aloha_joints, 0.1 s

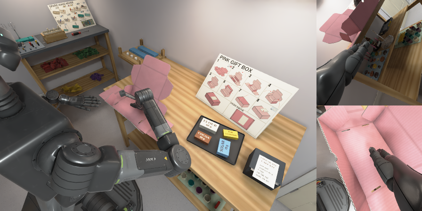R joints 52 30 -58 109 61 -83 40, 389 -32 849, -42 10 -90, 80 51 -32, 30, tips 55 104 74, 26 143 97, 4 154 101, -18 145 98, -40 122 85. L joints -28 35 22 110 96 -55 -87, 320 336 751, 42 -17 -89, -48 79 -38, 29, tips 56 -104 74, 26 -143 97, 4 -153 102, -18 -145 98, -40 -123 85. Torso joints 275. Base. Camera 12 -473 1530, 56 41 -72, 58 -81 0
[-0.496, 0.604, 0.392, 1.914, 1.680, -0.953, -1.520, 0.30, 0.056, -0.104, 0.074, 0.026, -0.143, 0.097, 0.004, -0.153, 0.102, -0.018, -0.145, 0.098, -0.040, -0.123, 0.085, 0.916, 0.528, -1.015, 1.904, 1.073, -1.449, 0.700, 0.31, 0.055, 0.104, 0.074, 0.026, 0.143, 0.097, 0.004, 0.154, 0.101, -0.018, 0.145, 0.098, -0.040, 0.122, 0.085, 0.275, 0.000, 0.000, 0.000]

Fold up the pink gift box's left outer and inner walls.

[-0.406, 0.554, 0.327, 1.812, 1.680, -0.931, -1.656, 0.30, 0.056, -0.104, 0.074, 0.027, -0.144, 0.097, 0.004, -0.153, 0.102, -0.018, -0.145, 0.098, -0.040, -0.122, 0.086, 0.922, 0.498, -1.039, 1.821, 1.142, -1.514, 0.693, 0.15, 0.055, 0.104, 0.074, 0.026, 0.143, 0.097, -0.003, 0.128, 0.121, -0.019, 0.133, 0.109, -0.040, 0.122, 0.086, 0.274, 0.000, 0.000, 0.000]
